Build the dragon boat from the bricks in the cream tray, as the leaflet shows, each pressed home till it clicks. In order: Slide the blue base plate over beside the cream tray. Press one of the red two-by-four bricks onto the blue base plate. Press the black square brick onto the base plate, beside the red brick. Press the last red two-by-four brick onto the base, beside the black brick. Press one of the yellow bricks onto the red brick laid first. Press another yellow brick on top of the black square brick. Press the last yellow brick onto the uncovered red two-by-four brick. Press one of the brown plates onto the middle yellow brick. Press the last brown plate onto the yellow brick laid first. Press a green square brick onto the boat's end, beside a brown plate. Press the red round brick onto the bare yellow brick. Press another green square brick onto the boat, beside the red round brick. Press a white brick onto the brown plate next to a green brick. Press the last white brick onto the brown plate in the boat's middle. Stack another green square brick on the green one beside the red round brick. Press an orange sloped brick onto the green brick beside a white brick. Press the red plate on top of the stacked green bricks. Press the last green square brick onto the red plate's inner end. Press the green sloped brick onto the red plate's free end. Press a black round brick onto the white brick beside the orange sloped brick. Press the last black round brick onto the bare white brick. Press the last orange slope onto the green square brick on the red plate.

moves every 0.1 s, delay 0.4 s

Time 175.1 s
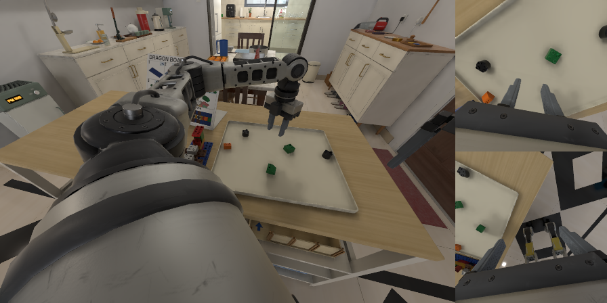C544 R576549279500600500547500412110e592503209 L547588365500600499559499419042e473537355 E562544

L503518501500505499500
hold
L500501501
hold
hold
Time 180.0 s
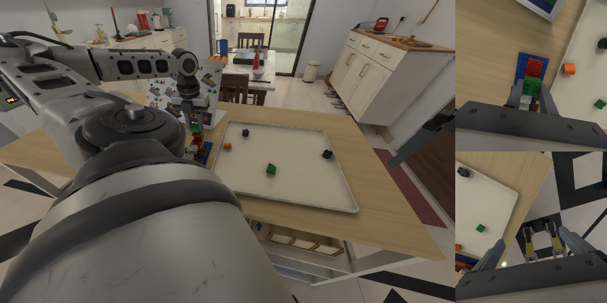C544 R576548279500600500547500412110e592503209 L470584367500600500599500485031e414521322 E562544

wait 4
L500501500
L500502500
L500503500500499500500
L500504500
L500505500
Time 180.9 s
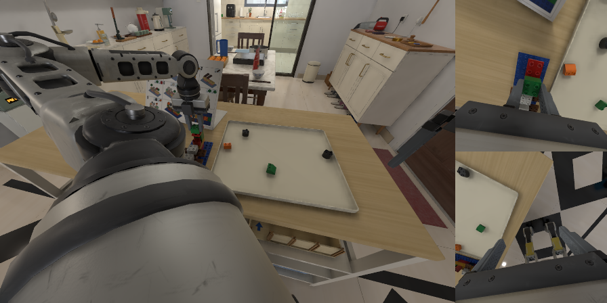C544 R576548279500600500547500412110e592503209 L470585367500600500599500485031e414521322 E562544

L500506500
L500508500
L500509500
L500510500
L500512500
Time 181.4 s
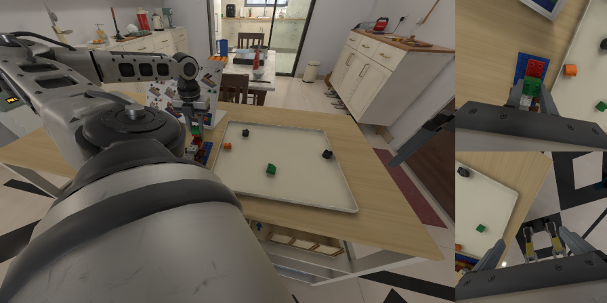C544 R576548279500600500547500412110e592503210 L470586367500600500599500485031e414521322 E562544

L500515500
L500502502
L500500501
hold
hold
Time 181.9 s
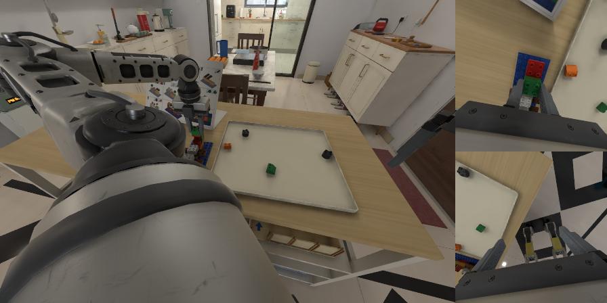C544 R576549279500600500547500412110e592503210 L470587368500600501599500485031e414521323 E562544

hold
hold
L500501499500500500511
hold
hold
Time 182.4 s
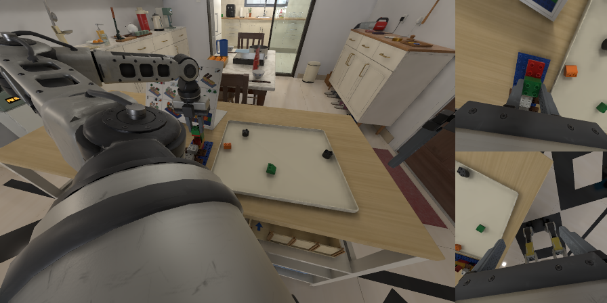C544 R576548279500600500547500412110e592503209 L470587367500600500599500485031e414521322 E562544

hold
L500499500
L502488499500503500500
L506475497500507500500
L523477490500517500500
L544487482500528500500
L556496477500535500500
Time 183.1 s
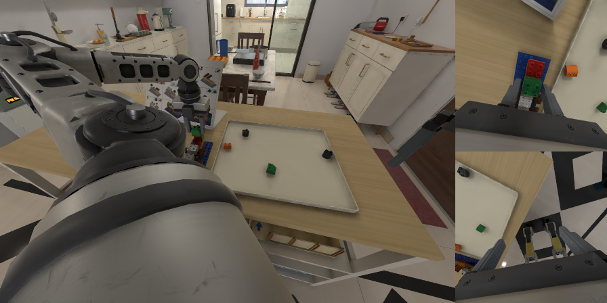C544 R576548279500600500547500412110e592503209 L470588367500600500599500485042e414521322 E562544

L558499475499537500500
L558500474499537500500
L559501475500537500500
L558503475500537500500
L558505475500537500500
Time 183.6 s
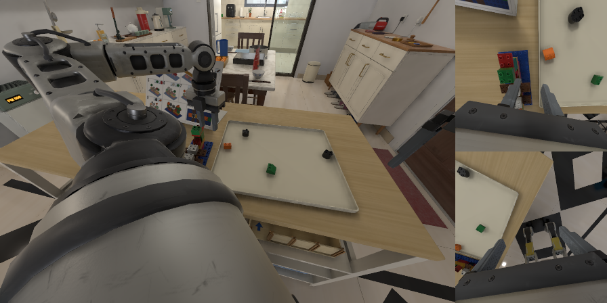C544 R576548279500600500547500412110e592503209 L486579360500600501587500450042e420522330 E562544

L556512476500537500500
L554520477500537499500e557517518
L546531480500535499500e547515511
L536538485500533499500
L521539491500528500500
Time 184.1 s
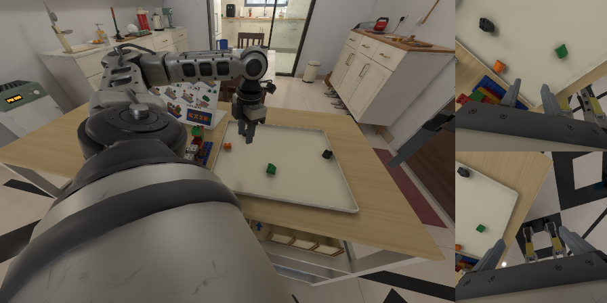C544 R576548279500600500547500412110e592503210 L517580347500600500535500406042e445530348 E562544

L509534496500521500500
L503522499500512499500
L501509500
L500502500
L499501500500500500500
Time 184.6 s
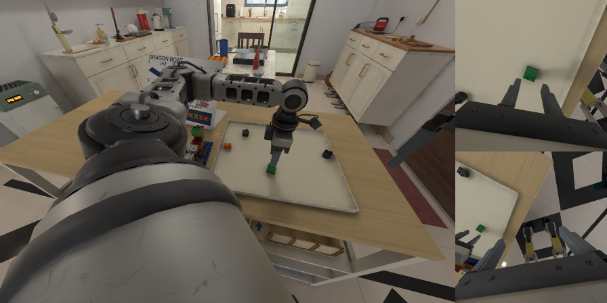C544 R576549279500600500547500412110e592503209 L538596337499600500473500404042e468540354 E562544

hold
hold
hold
L500498502
L500499503
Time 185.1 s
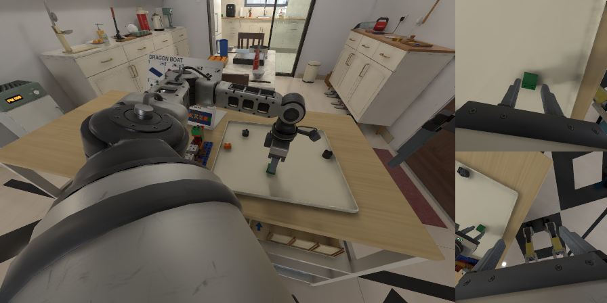C544 R576548279500600500547500412110e592503209 L539602337500600500463500407042e469541354 E562544

L500503503
L500509501
L500512500
L500512499
L500510500
L500507500
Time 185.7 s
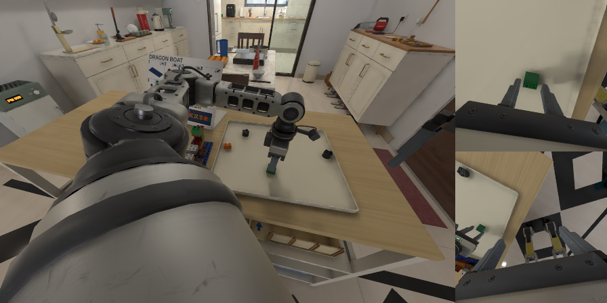C544 R576548279500600500547500412110e592503209 L539602338500600500463500407042e469541354 E562544

L500504500
hold
hold
hold
L500500500500500500460
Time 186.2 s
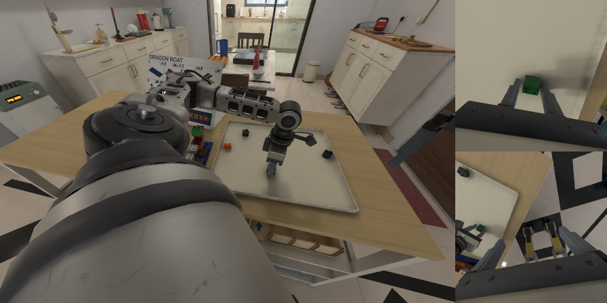C544 R576548279500600500547500412110e592503209 L539608338500600500463500407042e469543354 E562544

L500500500500500500460
L500500500500500500469
hold
L500491500500498500500
L499475500500496500500
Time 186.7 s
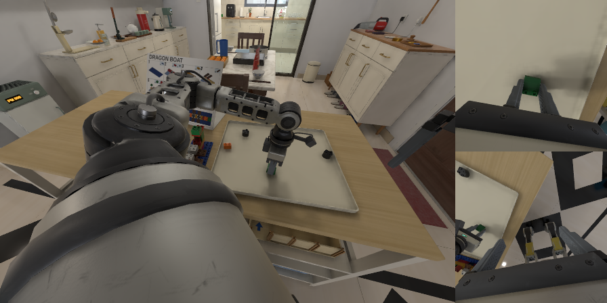C544 R576548279500600500547500412110e592503209 L539608338500600500463500407031e469543354 E562544

L494458503500488500500
L486447508500475500500
L474448515500466500500
L460457522500463500500
L450470527500462500500
L444482531499462500500
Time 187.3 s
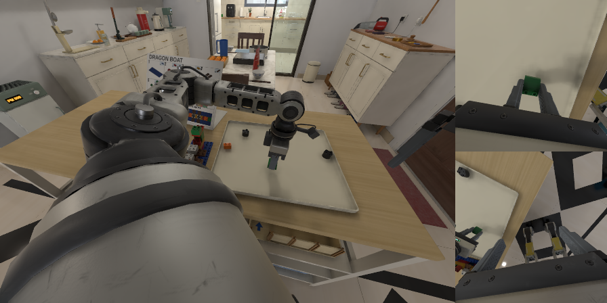C544 R576549279500600500547500412110e592503209 L538598338500600500471500404031e467540354 E562544

L442491532499462500500
L441496533500462501500e450485471
L442499533500462501500e457490470
L442500533500462500500e464491470
L443501532500464500500
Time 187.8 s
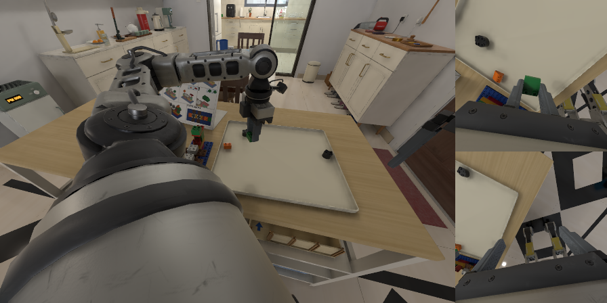C544 R576548279500600500547500412110e592503209 L516578350501600500536500407031e444530348 E562544

L445502531500465501500
L454506526500470501500
L469513517501478500500
L484516509501488500500
L494512504500495500500
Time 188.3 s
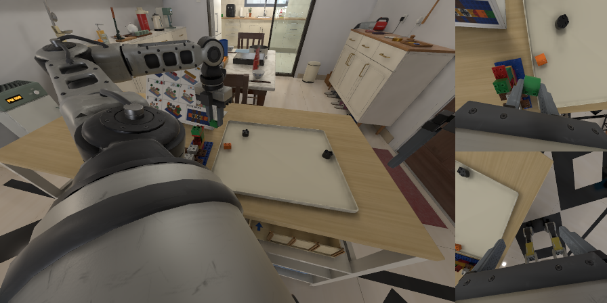C544 R576549279500600500547500412110e592503209 L485578368501600500588499452031e422524332 E562544

L500507501
L501505499
L501504500
L500503500
L500502500
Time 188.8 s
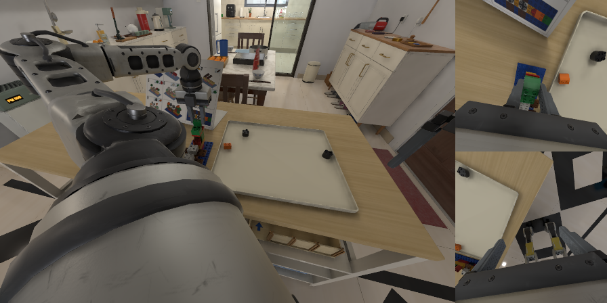C544 R576549279500600500547500412110e592503209 L471583376501600500599499485031e418522327 E562544

hold
L500501500
hold
hold
hold
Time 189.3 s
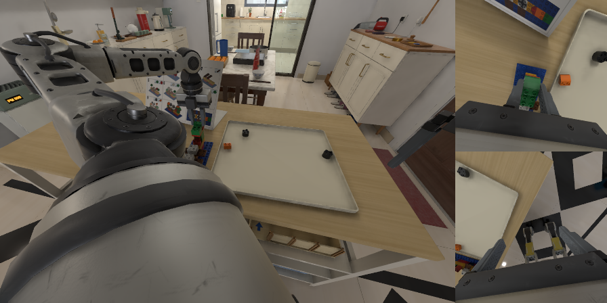C544 R576549279500600500547500412110e592503209 L471585376501600500599499485031e418522327 E562544

L501500499
L501500497500501500500
L501500496
L500502497
L499504499
L499505500
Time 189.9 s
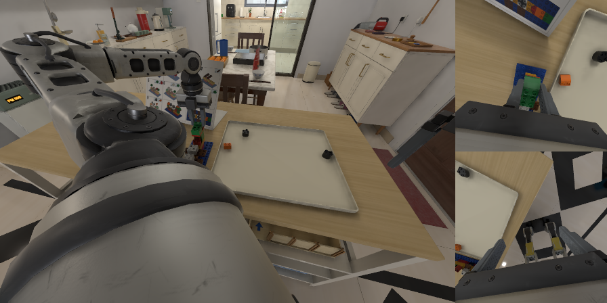C544 R576549279500600500547500412110e592503209 L471586376501600500599499485031e418522327 E562544

L500506500
L500509500
L500511500
L499514500
L499516500
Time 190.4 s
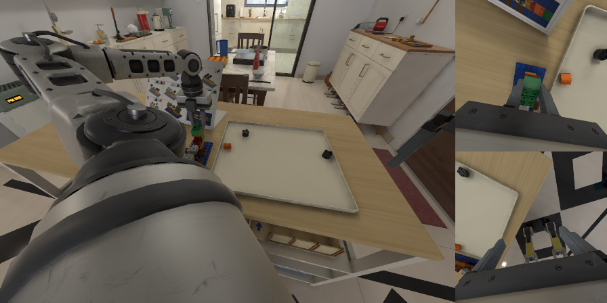C544 R576549279500600500547500412110e592503210 L471586375501600500599499484031e417521327 E562544

L500501500
hold
hold
hold
hold
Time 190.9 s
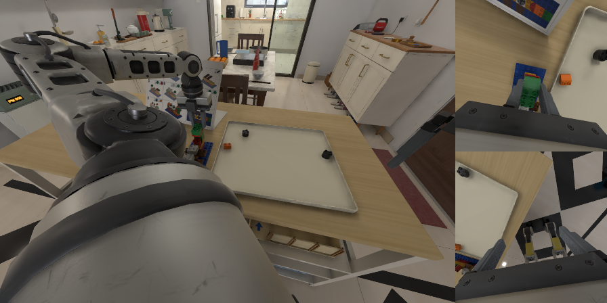C544 R576549279500600500547500412110e592503210 L471587375501600501599499485031e417521327 E562544

hold
L499500500
hold
hold
hold
hold
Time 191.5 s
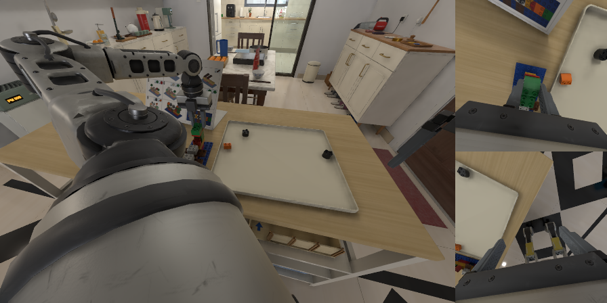C544 R576549279500600500547500412110e592503209 L471587375501600500599499484031e418521327 E562544

L500501500
L500503500
L500505500
L500507500
L500510500
L500511500
L500511499
L500514500
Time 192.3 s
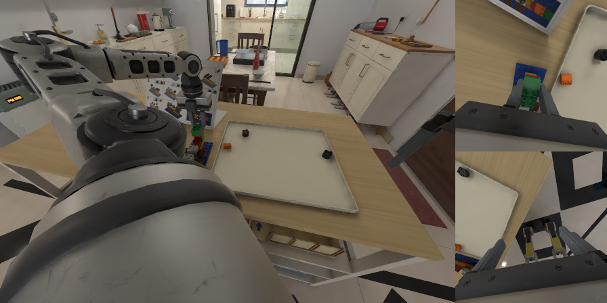C544 R576549279500600500547500412110e592503210 L471587375501600500599499484031e418521327 E562544

L500516499
L500501501
L500501500
hold
hold
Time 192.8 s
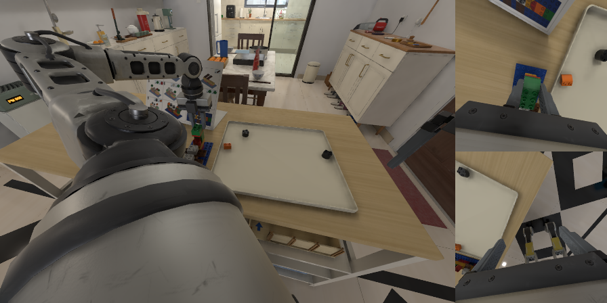C544 R576549279500600500547500412110e592504210 L471588376501600501599499485031e418521328 E562544

hold
hold
L500501499500500500511
hold
hold
hold
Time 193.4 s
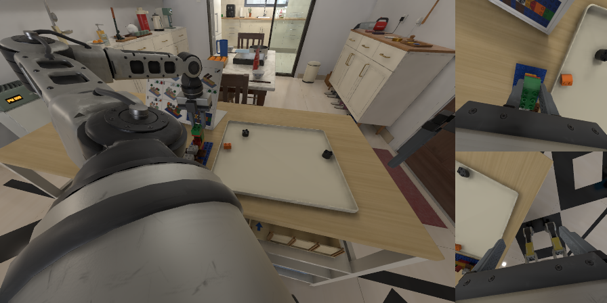C544 R576549279500600500547500412110e592503210 L471588375501600500599499484031e418521327 E562544

L502494501
L505481502500498500500
L516474505500496501500
L538482512500492501500
L556493518500489500500
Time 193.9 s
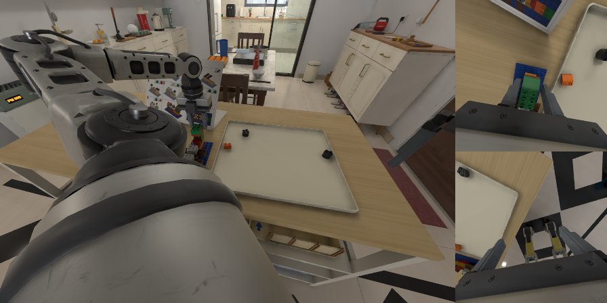C544 R576549279500600500547500412110e592503209 L471588375501600500599499484042e418521327 E562544

L564499521500487500500
L563504520500487500500
L562512520500487500500
L556523518500487500500
L544538514501487500500
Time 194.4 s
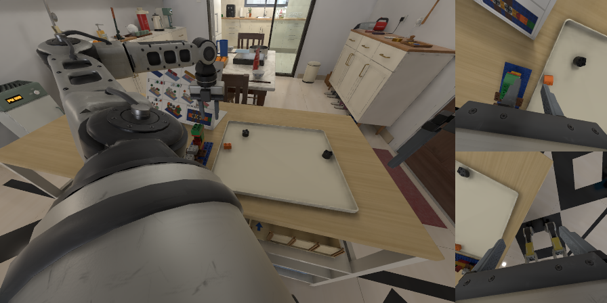C544 R576549279500600500547500412110e592503209 L485580379500600500600500495042e427523337 E562544

L529545510501489500500
L514542506501491500500e517509504
L505531503501494500500
L501516501
L499507500
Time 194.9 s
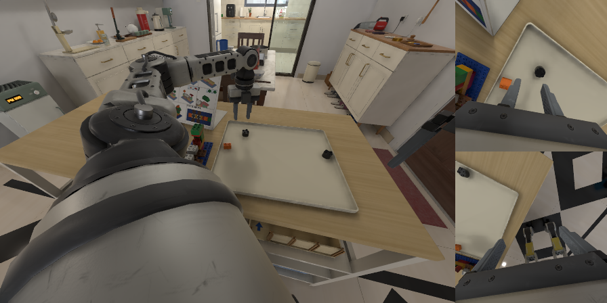C544 R576549279500600500547500412110e592503209 L515589389500600499598501519042e454535352 E562544

hold
hold
hold
L500503501500499500500
L500507502500499499500
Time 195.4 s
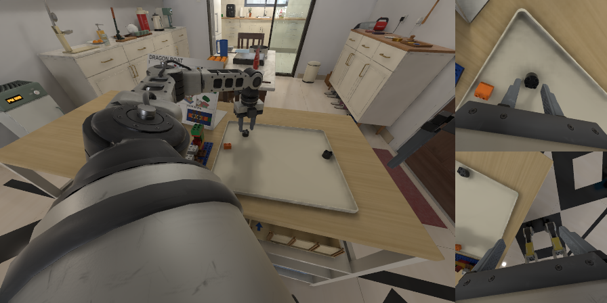C544 R576549279500600500547500412110e592503209 L520603390499600500596501528042e459538353 E562544

L500510501
L500511500
L500509500
L500507500
L500504500
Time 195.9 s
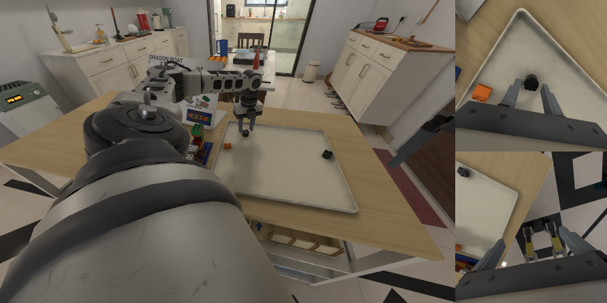C544 R576549279500600500547500412110e592503209 L520605391500600500596500529042e459539353 E562544

hold
hold
L500500500500500500460
L500500500500500500460
L500500500500500500463
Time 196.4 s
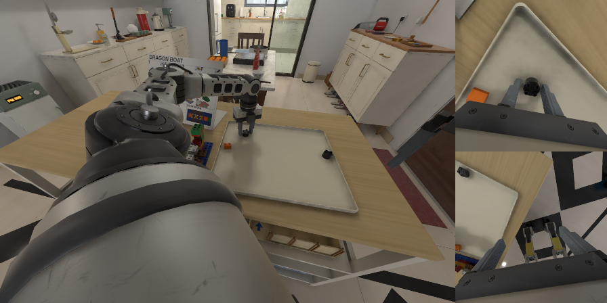C544 R576549279500600500547500412110e592503209 L519608391500600500596500529042e460540353 E562544

hold
L500497500
L500484500
L499467499500501500500
L493452494500504500500
L485446486500508500500
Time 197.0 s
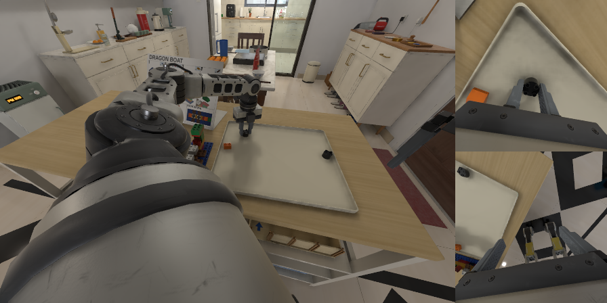C544 R576549279500600500547500412110e592503209 L519608391500600500596500529030e460540353 E562544

L474452475500509501500
L464462466499509501500
L456475460499510500500
L453486456499510500500e448481470
L452494454499509501500
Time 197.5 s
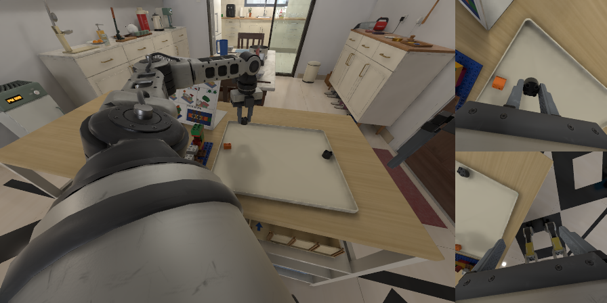C544 R576549279500600500547500412110e592503209 L515587387501600501598499522030e454535352 E562544

L452498454499509501500
L451502454499510501500
L451505454499510500500e457488444
L454509456499509500500e464492442
L459515461499508500500e472495444
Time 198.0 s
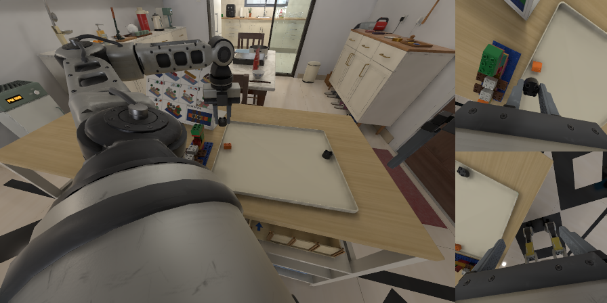C544 R576549279500600500547500412110e592503209 L492577365500600501600500505030e428525338 E562544

L471520472499507500500e483496459
L483523483499505500500e491500477
L493518492
L498510498
L499505500
